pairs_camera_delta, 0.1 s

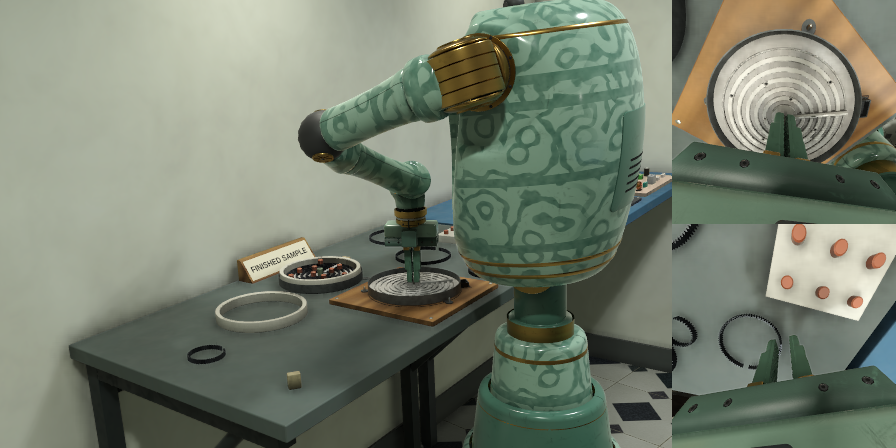R 436 23 1978, 8 97 24, 14 -25 96, 17. L 170 114 1629, 7 97 24, 97 -1 -24, 3. Base. Camera 551, -7 -97 -23

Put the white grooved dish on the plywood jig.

R: position x=+0 y=+0 z=+0 | L: position x=+1 y=+0 z=+0 grip=+13 | base forward=+0 left=+0 turn_left=+0.0
